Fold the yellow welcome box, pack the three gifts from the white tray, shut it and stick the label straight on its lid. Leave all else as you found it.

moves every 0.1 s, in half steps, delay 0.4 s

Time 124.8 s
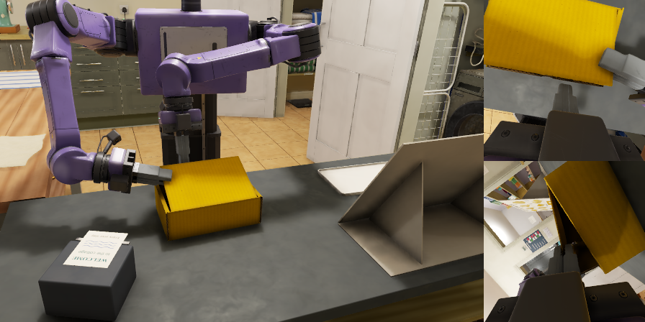C525 R463606453597520511478591534005e393527492 L469603470510596473407500464000e540536515

L541516453495500498500
L523510472
hold
L503502496
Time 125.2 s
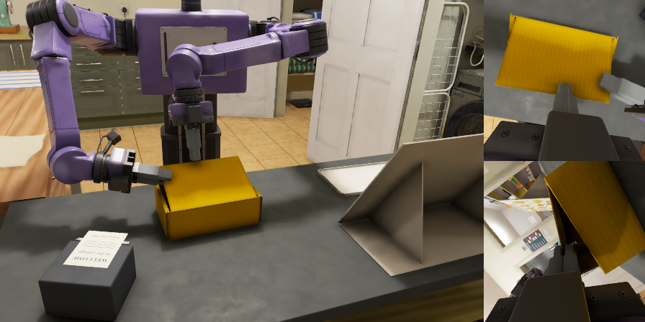C525 R463606453597520511478591534005e393527492 L476600463511595470407500464000e544536516

L500502500499500498500
hold
hold
L500504500e502512499
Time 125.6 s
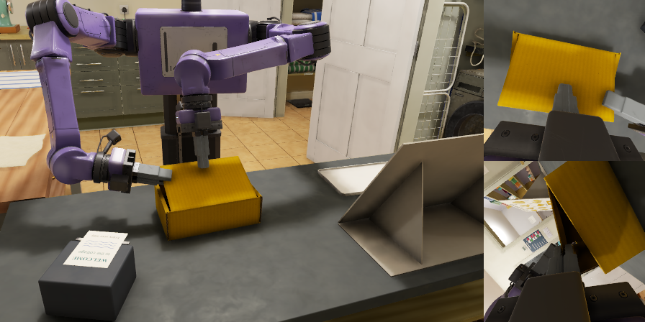C525 R463606453597520511478591534005e393527492 L481602458512594469407500464000e546537517

R496508502504500503533 L501508502e502512499
R493506499
R488500495
R476494490
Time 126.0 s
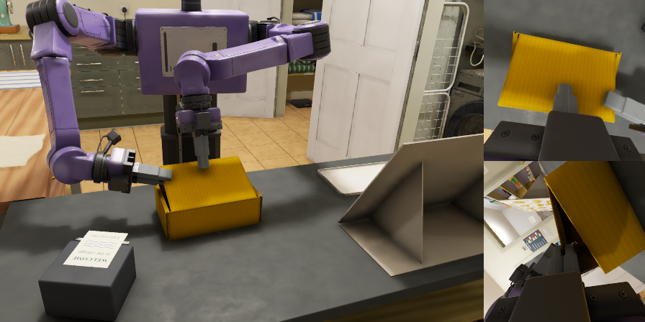C525 R463606453597520511478591534005e393527492 L481602458512594468407500464000e546537517

R461496487 L501502502
R447500481 L500510504
R435500476 L498522505
R431502473e470514503 L498538508
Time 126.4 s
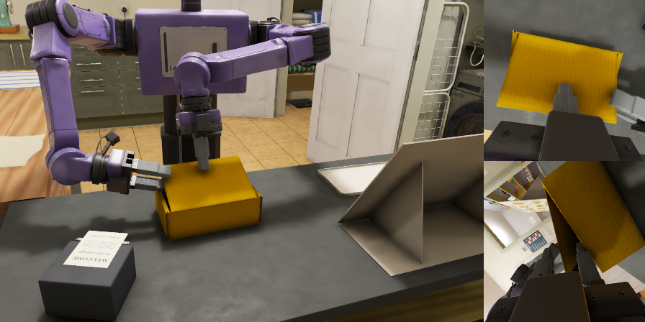C525 R461606452597520512477591535038e392527492 L481603459512594468407500464000e546538517

R439498478501500502488e469508505 L498546508
R479486495 L498548508
R525474516 L500542504
R571476539 L501532502
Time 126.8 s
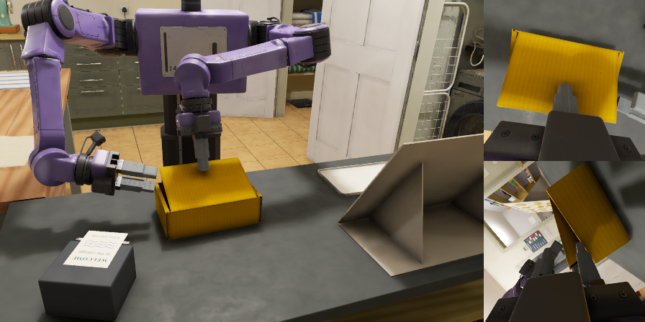C525 R453606449597520512477591535038e390527492 L481604459512594468407500464000e546539517

R596488553 L501520502
R608502549498506501500e537476501 L501506502
R609510526495518503500 L502488499
R602518466488550507500 L504458495500500504500e517488507
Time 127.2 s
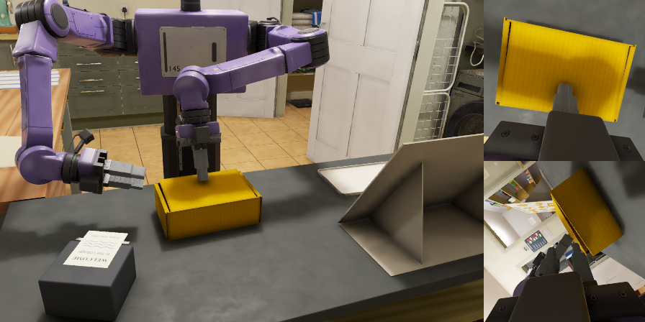C525 R450604449597521512476590536026e387527493 L480611460513594468407500464000e546542517

R588524410481580510500e512504498 L510428485499500512500e530480509
R558524379478598514500e498512496 L528414467500502521500e546484518
R529522376482600517500e506514494 L546416446501502527500e554490525
R499518387483600516500e537504496 L558430430501502531500e558504524
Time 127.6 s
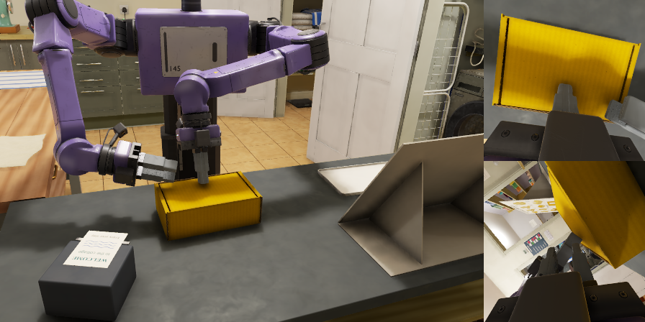C525 R469604454598522502479591535026e394521493 L480611460512594468407500464000e546542517

R476514400482602517500 L564448425500502534500e551516523
R443522410480608518500 L558464430500502534500e543528520
R395542418477614521500 L546476446499502537500e541530521
R346554428477618521500 L529486462499502532500
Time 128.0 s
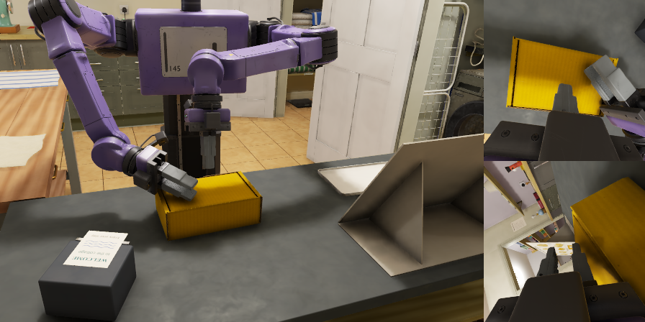C525 R477607435583525450491594533026e396523492 L486598453499595469407488465000e554540520

R301552441475620520500 L514496475
R304552460477604517500
R349552472478570514500
R493514483502500499500 L492512481 B500500500
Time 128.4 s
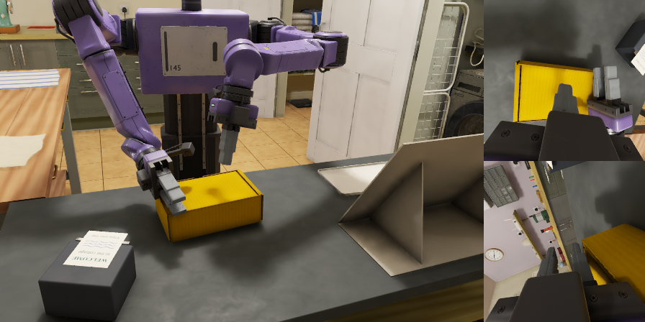C525 R466607422537524410498597525026e410522493 L495592445480593468411469466000e561544523

R494506485
hold
R501504488
L491506496
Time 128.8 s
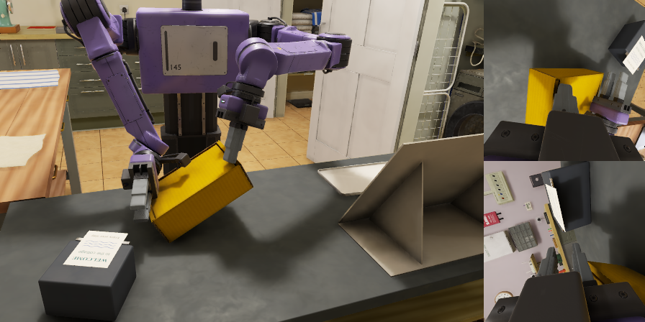C525 R452609419510525404504597526026e411523493 L495591444476592468412466466000e562545524

hold
R500510491
R502512490
R504512491
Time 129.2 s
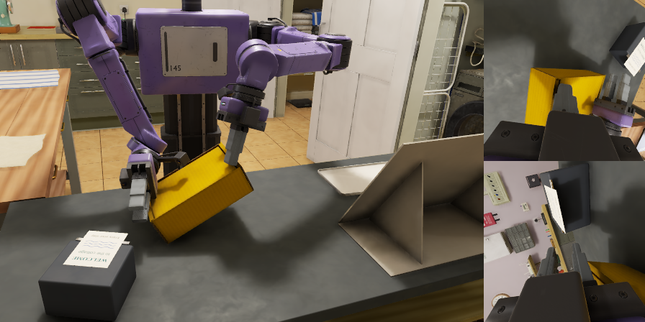C525 R452609418510528404503596528026e409522493 L496592443477592468412467466000e562545524

R508512494
R511512494
R516512496
R517512498
R512512496
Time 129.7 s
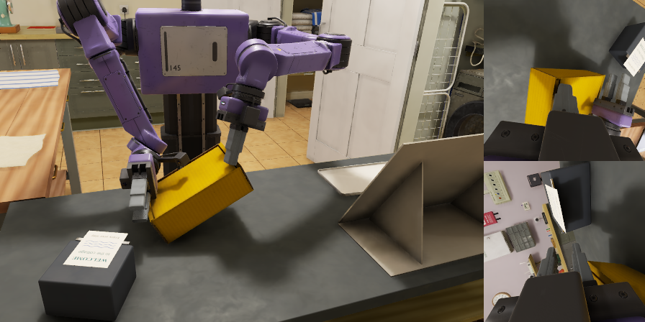C525 R452609418510527404503596528026e409522493 L496592443477592468412467466000e562545524

R509514495
R508514494
R508516494
R508516494
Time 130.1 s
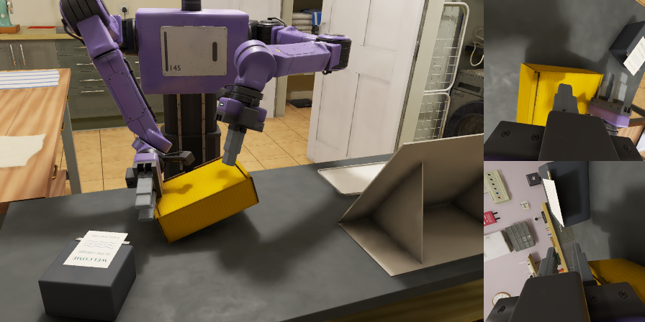C525 R455609419511528404503596528026e411522493 L495592443477592468412466466000e562545524

R508518494
R508518494
R505518493
R502518492
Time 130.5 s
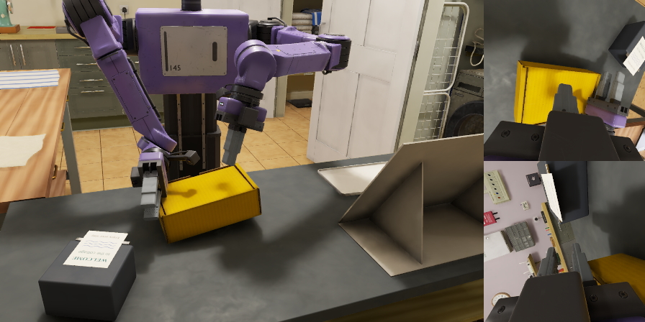C525 R457609420510528404503596528026e412522493 L495592443477592468412466466000e562545524

R500518491
R500516491
R501512493
R501504493
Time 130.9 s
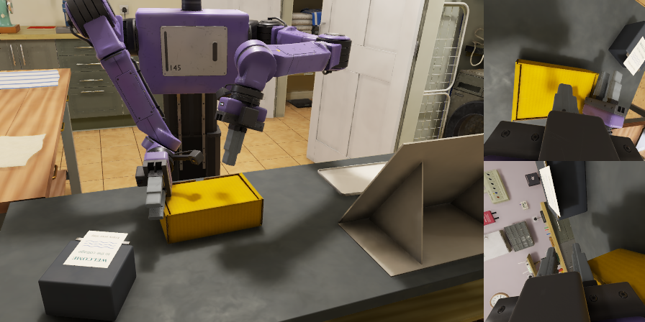C525 R459609421509528405503596529026e414523493 L495592443477592468412466466000e562545524

R498490492
R493476490
R493472490
R494476492
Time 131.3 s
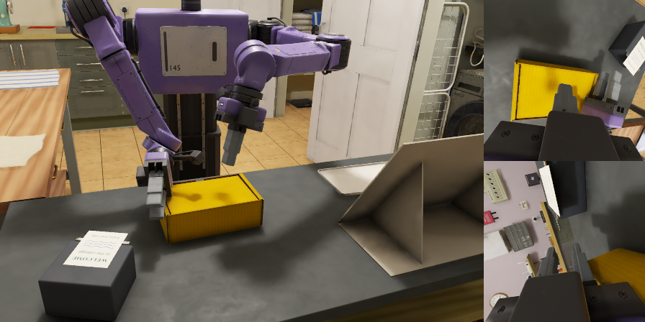C525 R459609421509528405502596529026e414523493 L495592443477592468412466466000e562545524

hold
R498494501
hold
hold
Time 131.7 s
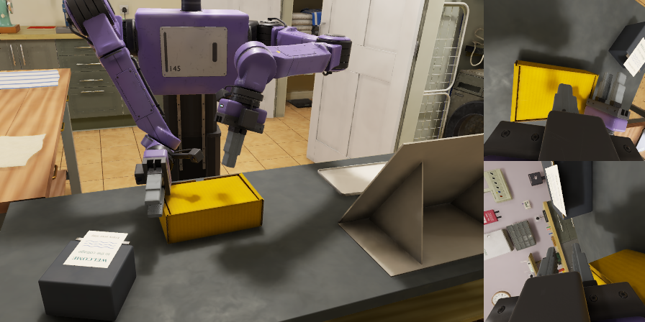C525 R459606420509526404502596526026e414521494 L495593442477592469412466466000e562545524

hold
hold
hold
R498500501
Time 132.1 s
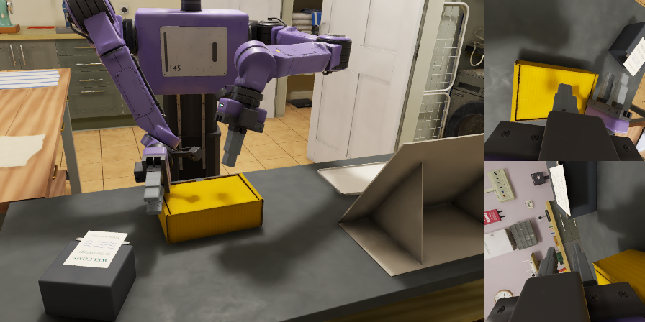C525 R459605420509524403502597525026e414520494 L495592443477592468412466466000e562545524

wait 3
R484498500496498500500 L501502497
R467496497493496499500 L500504496
R452494494491494500500 L501506493
R446492492491494500500 L498506492500502500500
R446494492491494500500 L500506491
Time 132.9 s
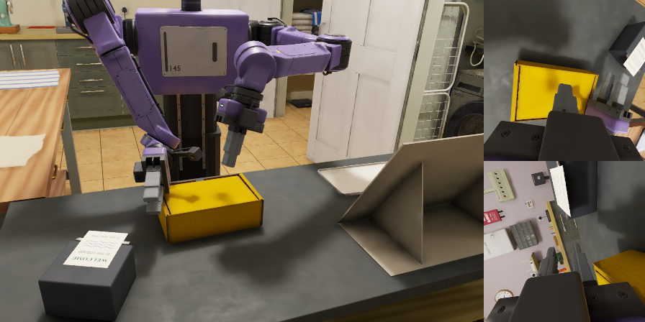C525 R458605420509524403502597524026e414520494 L495593442477592468412466466000e562545524

R448496492490496498500 L501504493
R450506491490496498500 L501504493
R455516492491494500500 L501504493
R461530491494496501500
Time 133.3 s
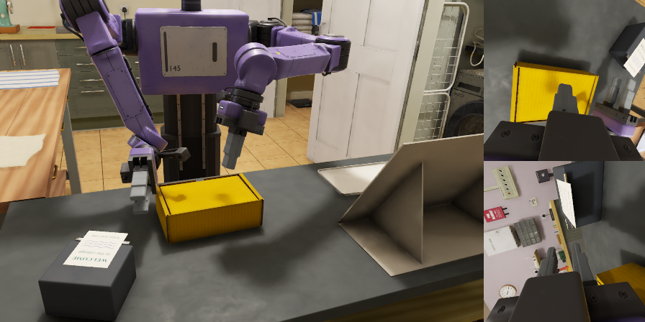C525 R451604419512520403502598520026e411520494 L495593441477592469412466467000e561545524

R473542492
R485546492
R493544495
R499530498
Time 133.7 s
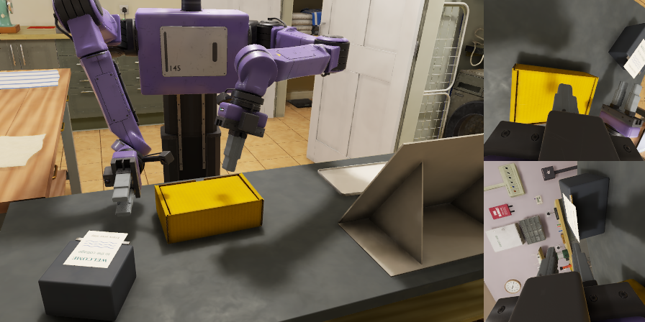C525 R442606417515514402501599514026e407521493 L495594440476592469412466467000e560546523

R500516500
hold
hold
hold
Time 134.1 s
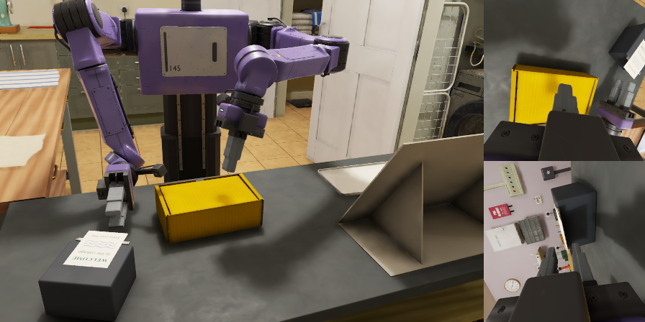C525 R440612416515514402501599514026e407526491 L495594440476592469412466467000e560546523

hold
hold
L499500503
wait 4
R498500483
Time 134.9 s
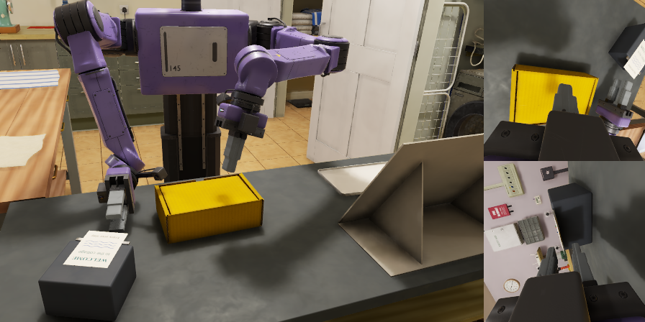C525 R440613416515514402501599514026e408528491 L495594440476592469412466467000e560546523

R496500468
R495500453
R494500451
R495500457
R496498468
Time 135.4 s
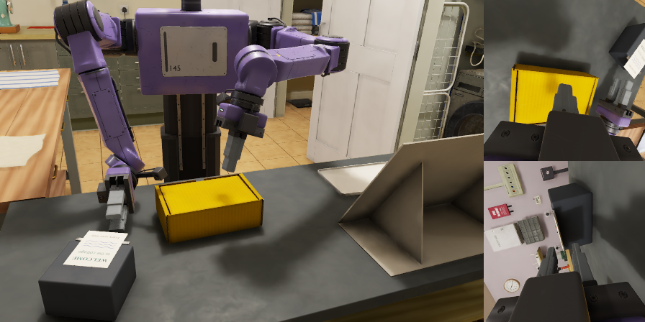C525 R440613415515514402501599514026e407529491 L495594440476592469412466467000e560546523

hold
R498500492
R499500498
hold
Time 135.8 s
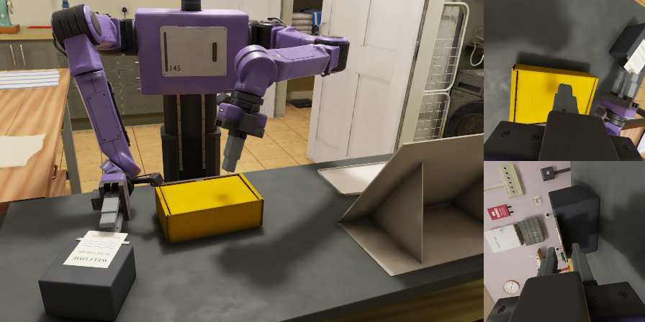C525 R440613408515514402501599514026e406531490 L495594440476592469412466467000e560546523

hold
R500500500500500500474
hold
hold
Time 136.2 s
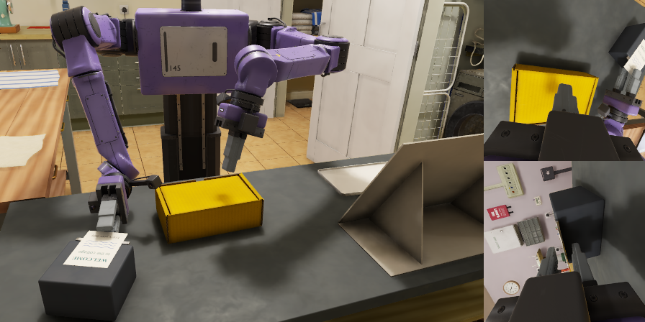C525 R439613406515514402501599514026e406532490 L495594440476592469412466467000e560546523

hold
R500504504
R502502512
R503488523
R504468534
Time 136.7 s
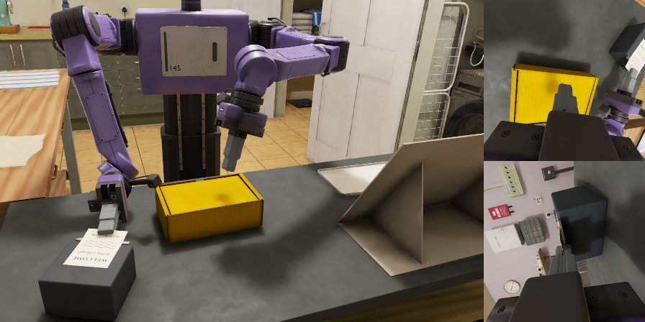C525 R439612406515513402501599513000e406531490 L495594441476592469412466467000e560546523

R513444550500496500500e502434517
R527428567500492500500
R548436590500486500500
R569456604500480500500
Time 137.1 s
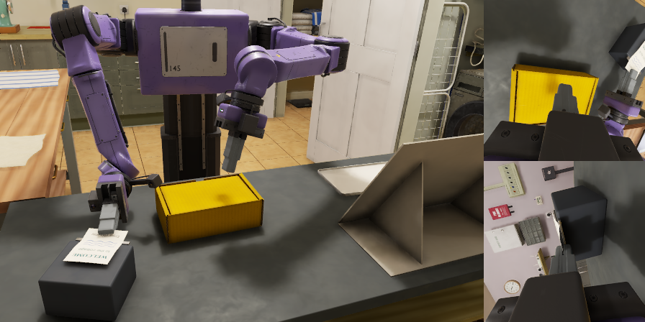C525 R440612408515513402501599514000e406529491 L495595440476592469412466467000e560546523

R583478612500474500500
R591494615500472500500
R593500616500472500500
R595504615500472500500
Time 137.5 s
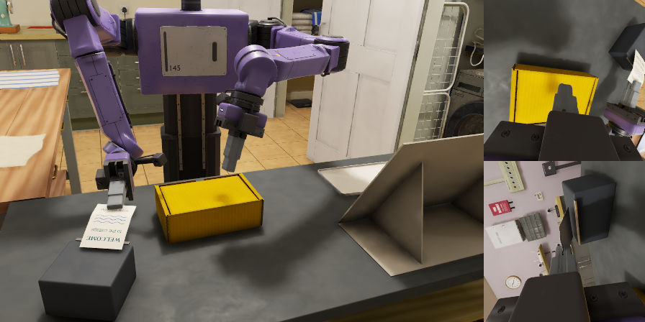C525 R443603417519513403501599514000e406519494 L495594440476592469412466467000e560546523

R592504612499472498500
R589504607497470499500
R574502592499470498500
R557502569500470500500
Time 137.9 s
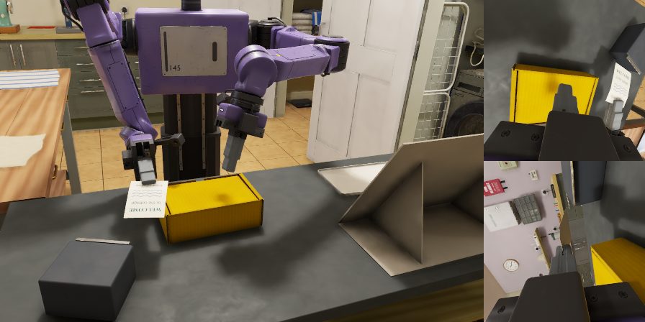C525 R457600435532514406499599514000e412513497 L495594440476592469412466467000e560546523

R537500544500476500500
R519500524
R507500510
hold
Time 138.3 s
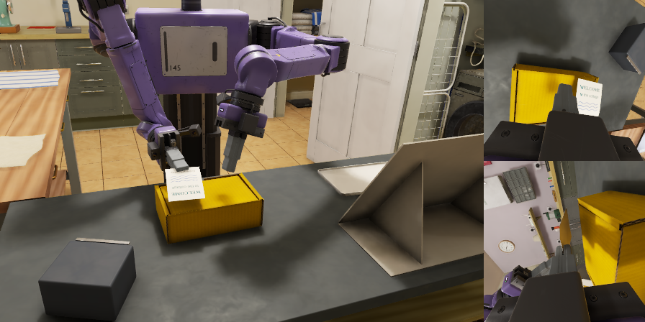C525 R471601453547513413497599513000e421513499 L495594440476592469412466467000e560546523

hold
hold
R500516500 L477514494
R500532500 L454530490
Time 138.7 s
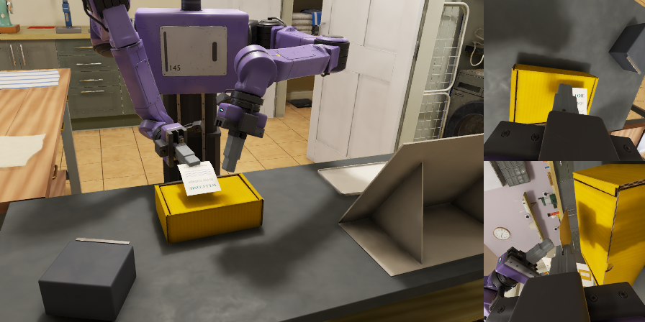C525 R476601458556513418495599513000e422513499 L495594440476592469412466467000e560546523

R500546500 L436546486e450522474
R499550498e524542490 L436556486e451530476
R499542498 L445566491
R500532500500498500500 L458568498
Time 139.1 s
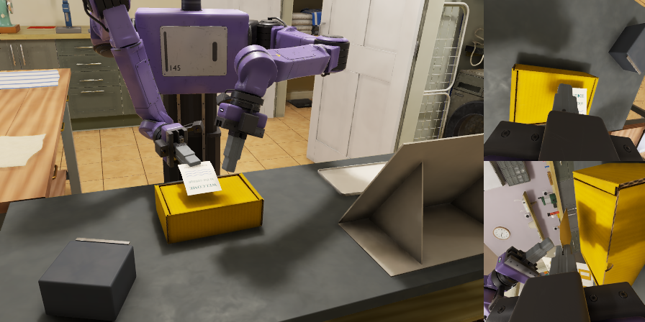C525 R476601458556513418495599513000e422513499 L495594440476592469412466467000e560546523

R501518502 L474560502
R501510502 L486544503
L494528501
L498518501
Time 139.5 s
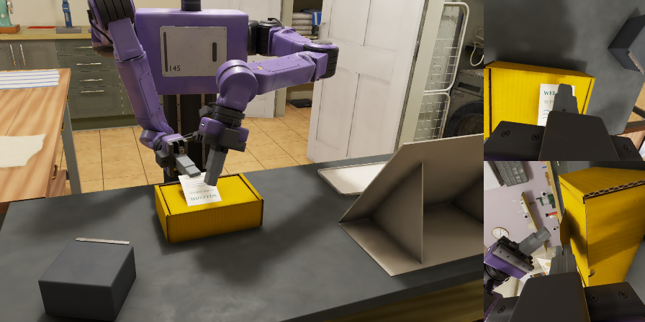C525 R476609458556513418495599513000e426521497 L484605438477592469412466467000e550551519

R500496500 L500514500
R500494500500500500513 L501512502
L500510500
hold
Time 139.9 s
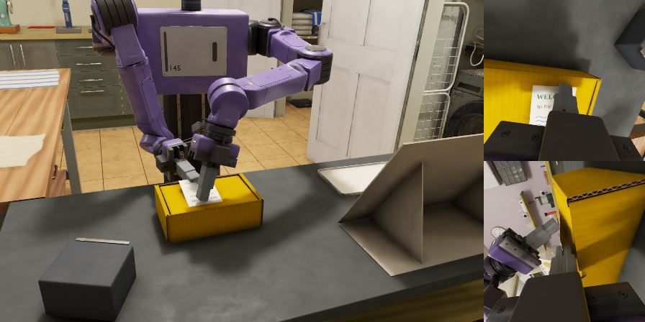C525 R476611458557513419495599513000e427522497 L481611438476592469412466467000e549553518

hold
R498502501
R490500512
R480498526
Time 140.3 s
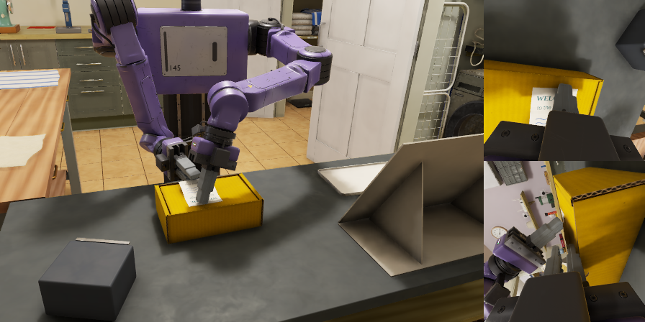C525 R476610458557513419495599512013e426521497 L481613438476592468412466467000e549553518

R469496544
R459496551 L501506502
R452490533 L498494510e505504502
R443486503 L493484522
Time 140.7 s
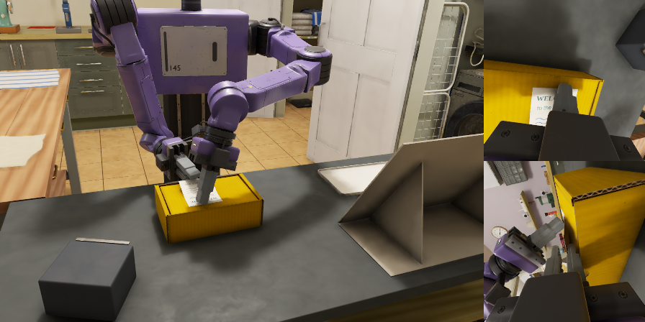C525 R476610458557513419495599512012e426521497 L481613438476592468412466467000e549553518

R435480480 L487482539
R429478470 L481488549
R427476469 L483504541
R426478467500500500540 L491518525
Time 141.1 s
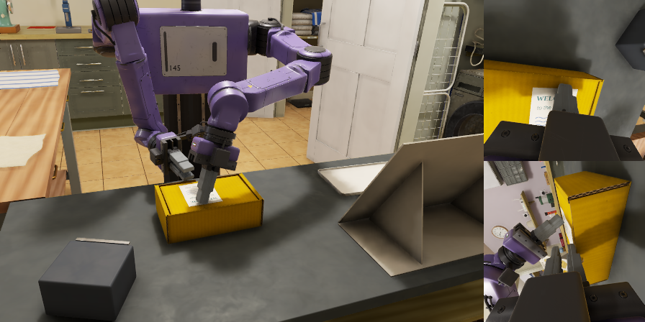C525 R469609466557513419495599513013e427519498 L481612439476592469412466467000e550554519

R437480470500500500540 L498522508
R451486476500500500539 L499520503
R470490486 L500512500
R486496494 L500508500
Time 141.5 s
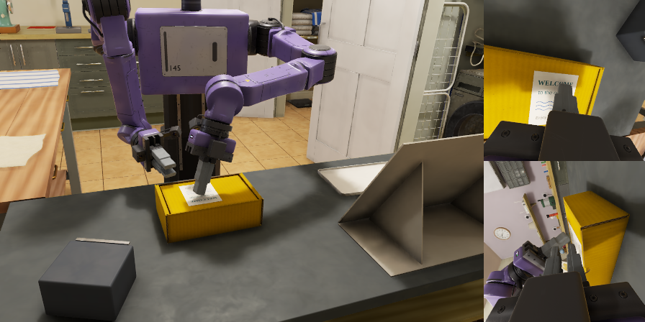C525 R458605461557513419495599513013e420514498 L478611445476592468412466467000e552552520

L498496508e504504503
L492484520
L487482539
L482488551
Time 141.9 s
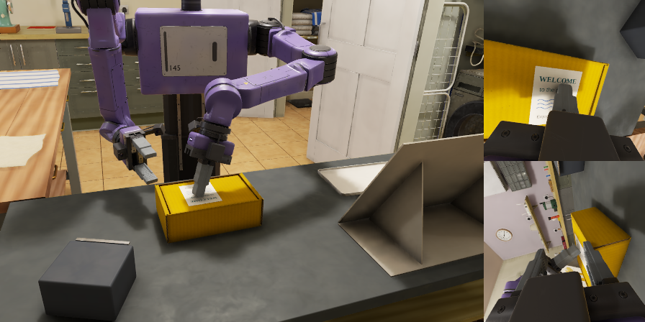C525 R450603458557513419495599513060e417512498 L478613446476592468412466467000e553553520

L484504542
L491518525
L498524508
L500522500
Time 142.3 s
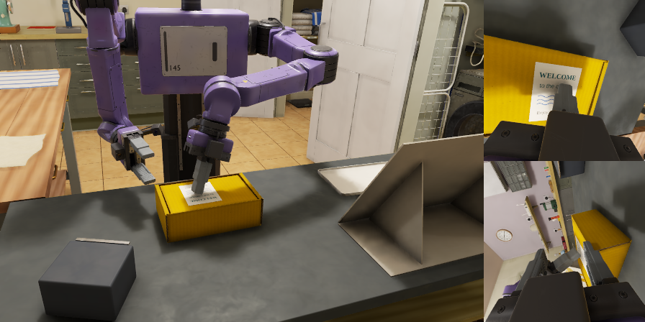C525 R449603457557513419495599513060e417512498 L477612448476592469412466467000e554552520

hold
hold
L500502500e501510502
L500488500
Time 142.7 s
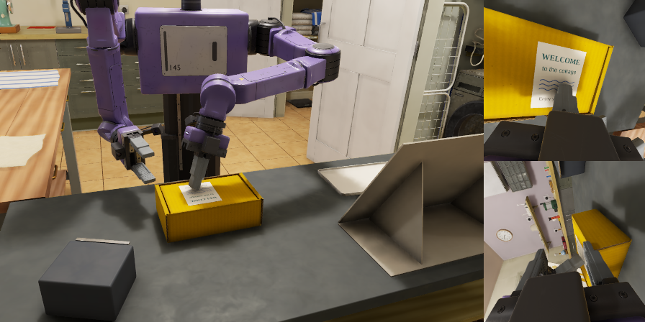C525 R449603458557513419495599513060e417512498 L475613454476592468412466467000e555552521

L505458502
L514428504
L532410513e533458514
L550412521500500500540
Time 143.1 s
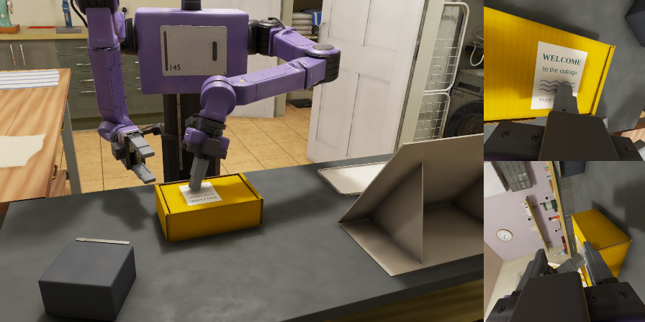C525 R449603458557513419495599513060e417512498 L475613454476592468412466467000e555552521

L570428526501500502540
L584442530501500502540e572476550
Re507498505 L593454534500500500530e575484555
L594460536e570490558
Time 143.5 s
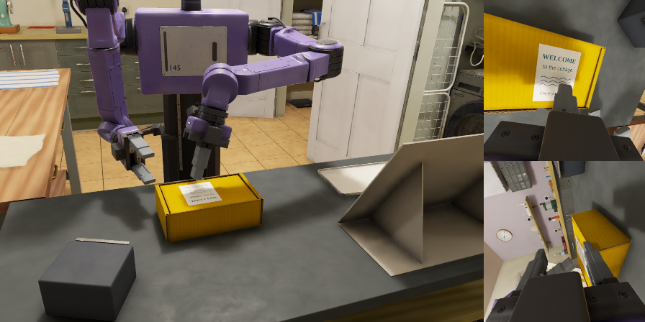C525 R449603457557513419495599513060e417512498 L478603455476592469412466467000e559547523

L580468530502500499500
L560478523
L533488512
hold
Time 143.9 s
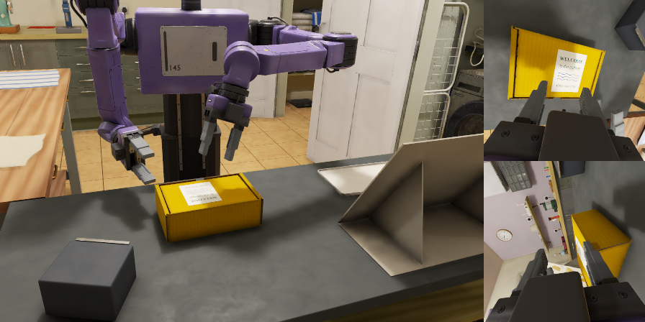C525 R449603457557513419495599513060e417512498 L489594459476592468412465467060e568544529

hold
hold
L501500502
hold
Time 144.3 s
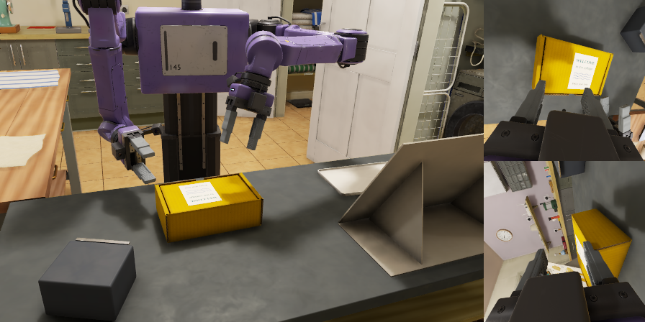C525 R450603458557513419495599513060e418512498 L500589463476592469412465467060e576542536

R487492498
R465480494
R442468490
R428460488
R431460489
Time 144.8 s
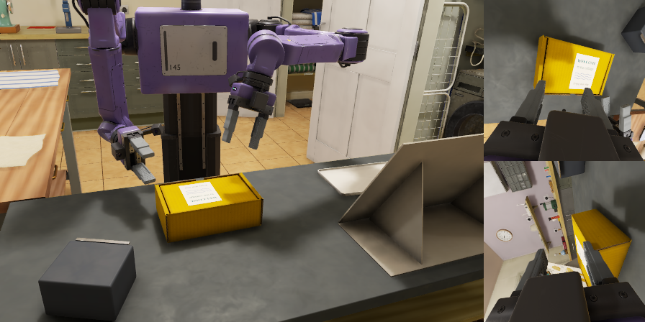C525 R449603457557513419495599513060e418512498 L501589463476592469412466467060e577542536

R443466492
R460476494
hold
hold
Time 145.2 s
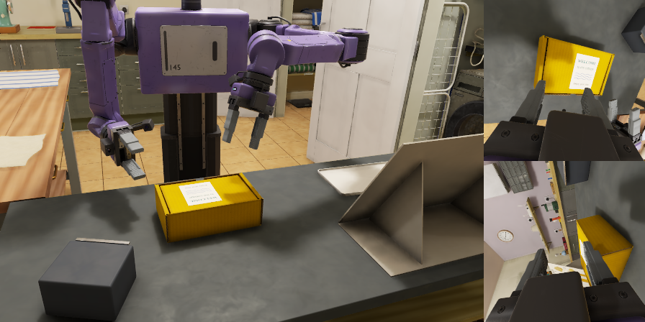C525 R442599456557513419495599513060e415508500 L501589463476592469412466467060e577542536

hold
hold
hold
hold
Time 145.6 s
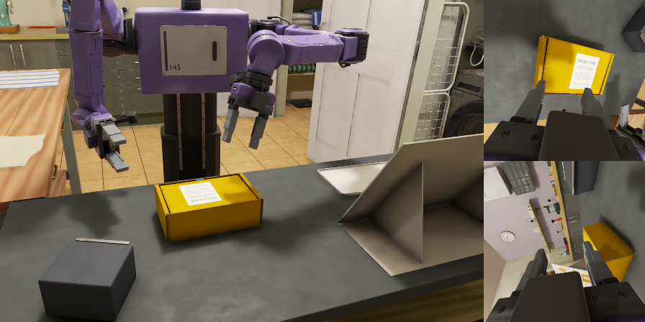C525 R435594455557513419495599513060e411503502 L501589463476592469412466467060e577542536

hold
hold
hold
hold
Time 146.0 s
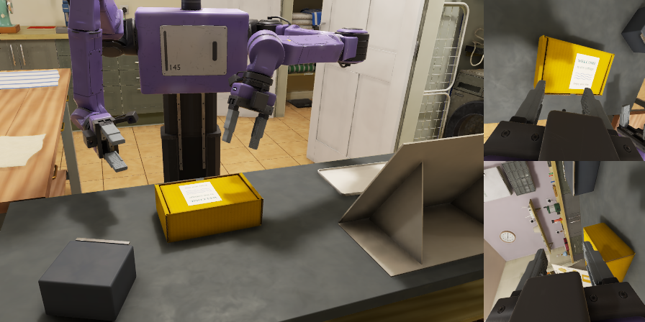C525 R434594455557513419495599513060e411503502 L501589463476592469412466467060e577542536

hold
hold
hold
hold
